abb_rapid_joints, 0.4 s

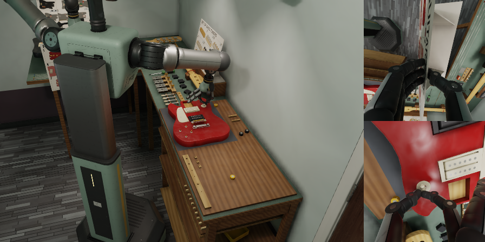R joints 70 49 -90 74 -72 -2 -2, 548 -352 79, -4 10 -99, -42 90 10, 0, tips 0 -14 146, 23 102 129, 0 0 142, -23 102 129. L joints 157 63 -147 118 -84 22 -3, 433 415 401, 6 5 -100, 72 69 7, 0, tips 0 9 144, 23 -6 146, 0 -6 146, -23 -6 145. Torso joints 868. Base. Camera -1059 -747 1122, 77 26 -59, 33 -94 2
T_ROB_R: MoveAbsJ [70.1,48.9,-89.7,73.8,-71.9,-2.3,-1.6], vmax, fine, tool0;
T_ROB_R: g_MoveTo 0.0;
T_ROB_R: Set_thumb [0.0,-14.0,145.9];
T_ROB_R: Set_index [23.0,102.4,129.4];
T_ROB_R: Set_middle [0.0,-0.3,141.6];
T_ROB_R: Set_ring [-23.0,102.4,129.3];
T_ROB_L: MoveAbsJ [157.5,62.5,-146.6,118.4,-84.0,21.5,-2.9], vmax, fine, tool0;
T_ROB_L: g_MoveTo 0.0;
T_ROB_L: Set_thumb [0.0,9.1,143.8];
T_ROB_L: Set_index [23.0,-6.4,145.8];
T_ROB_L: Set_middle [0.0,-6.1,145.6];
T_ROB_L: Set_ring [-23.0,-5.8,145.5];
Set_torso [868.2];
Set_base [0.0,0.0,0.0];

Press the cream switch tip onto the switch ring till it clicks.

T_ROB_R: MoveAbsJ [70.1,49.1,-89.6,74.2,-71.9,-2.5,-1.4], vmax, fine, tool0;
T_ROB_R: Set_thumb [0.0,7.7,134.7];
T_ROB_R: Set_index [23.0,98.4,132.9];
T_ROB_R: Set_middle [0.0,-18.2,130.9];
T_ROB_R: Set_ring [-23.0,97.4,133.8];
T_ROB_L: MoveAbsJ [157.9,62.7,-146.6,118.6,-84.3,21.5,-2.8], vmax, fine, tool0;
T_ROB_L: Set_thumb [0.0,-12.7,130.9];
T_ROB_L: Set_index [23.0,6.8,139.6];
T_ROB_L: Set_middle [0.0,6.9,138.7];
T_ROB_L: Set_ring [-23.0,9.0,137.6];
Set_base [-0.1,0.0,0.0];
